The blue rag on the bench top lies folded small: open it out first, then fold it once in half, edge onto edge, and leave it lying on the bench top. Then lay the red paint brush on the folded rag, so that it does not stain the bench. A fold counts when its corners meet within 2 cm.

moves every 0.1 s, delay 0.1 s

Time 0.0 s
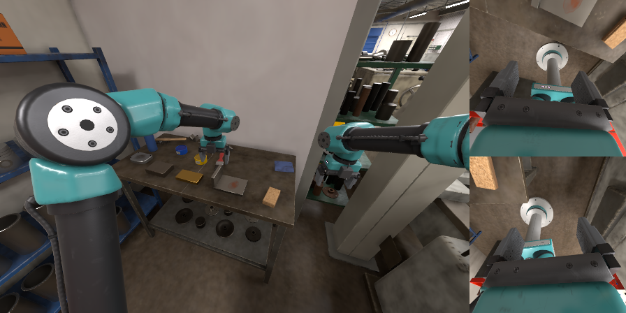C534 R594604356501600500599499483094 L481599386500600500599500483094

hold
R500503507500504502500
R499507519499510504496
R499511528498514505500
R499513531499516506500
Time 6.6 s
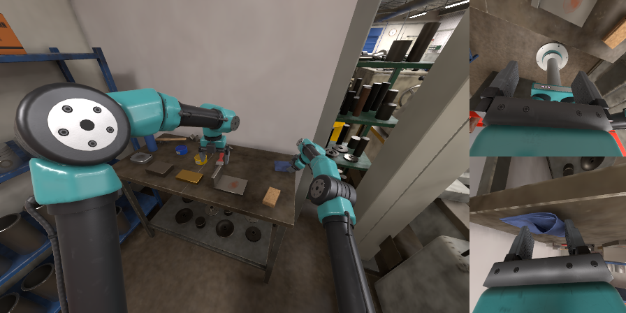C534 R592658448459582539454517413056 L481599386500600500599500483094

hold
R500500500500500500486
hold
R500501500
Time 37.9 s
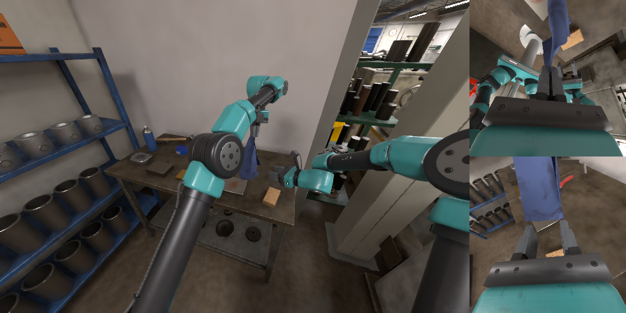C534 R545616387430531564568500574041 L524578405494598479597510523002

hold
R499501502500500500496
R496501510502500498500
R493501520504500497492
R492502526505499497500
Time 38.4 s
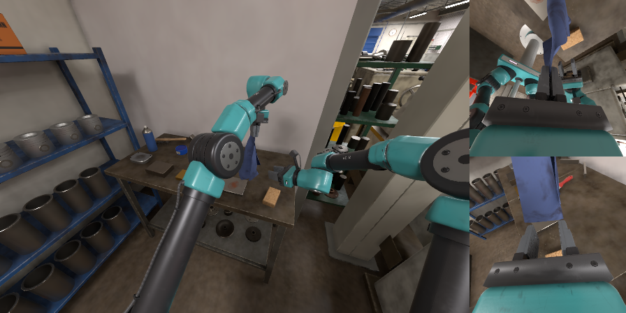C534 R544617389430531565568499574037 L524578405494598479597510523002

R491502528505499496496
R490501528505500496500
R490502527505500496500
R491503523
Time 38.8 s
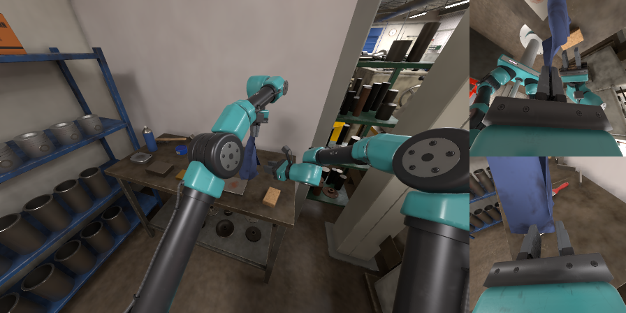C534 R540617401431530566566490574029 L524578405494598479597510523002

R491503517502500499500
R491504512
R491504511
R491504510
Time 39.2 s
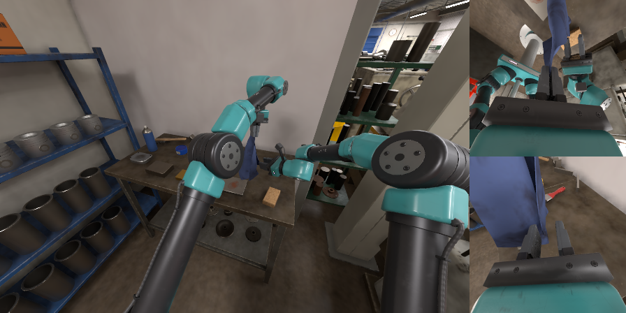C534 R536619409432529567566485574029 L524579405494598479597510523002

R492503510
R494502510
R496502509
R498501505
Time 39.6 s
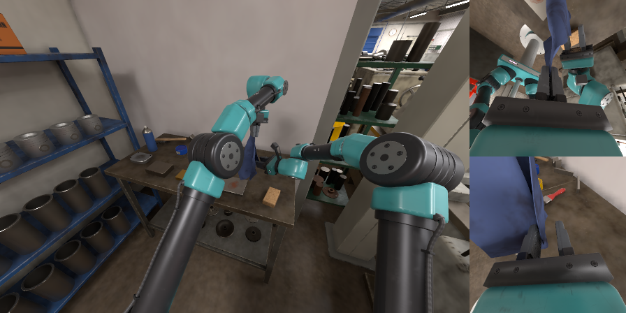C534 R533620413432529567566485574029 L524579405494598479597510523002

hold
hold
R500500500500500500471
hold
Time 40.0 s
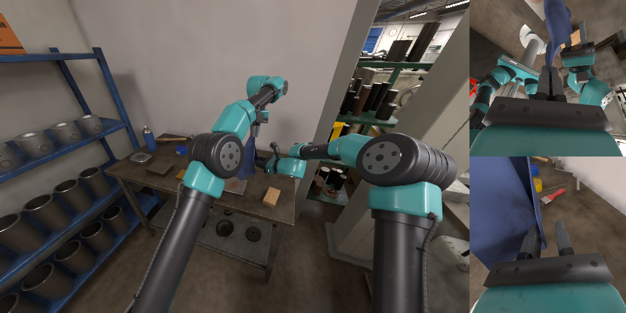C534 R532621415432529567566485574029 L524578405494598479597510523002

hold
hold
hold
hold
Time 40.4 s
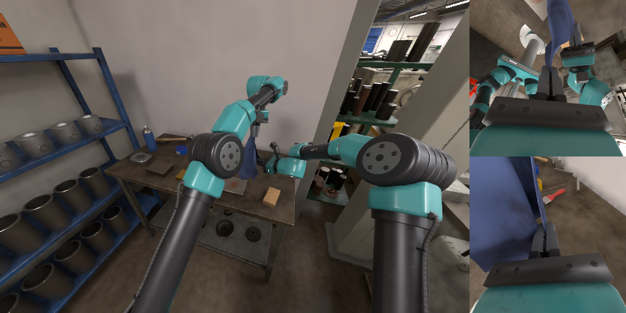C534 R532621415432529567566485574002 L524578405494598479597510523002

hold
hold
hold
hold
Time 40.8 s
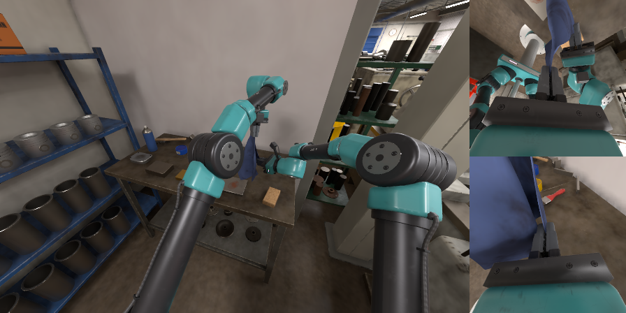C534 R532621415432529567566485574002 L524578405494598479597510523002

hold
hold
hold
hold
